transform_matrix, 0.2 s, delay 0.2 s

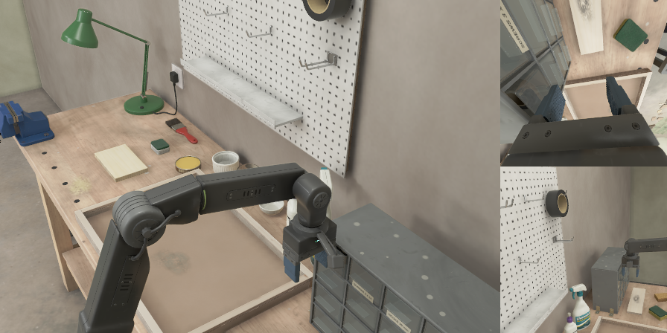R 435 -24 264, 0 0 -100, -99 -15 0, 69. Camera -19 -739 1046, 35 77 -54, 91 -42 0
matrix: 0.154 -0.988 -0.002 0.435 -0.988 -0.154 0.000 -0.024 -0.001 0.002 -1.000 0.264; gripper: 0.069

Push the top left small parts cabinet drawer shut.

matrix: 0.155 -0.988 0.000 0.441 -0.988 -0.155 -0.001 -0.022 0.001 0.000 -1.000 0.264
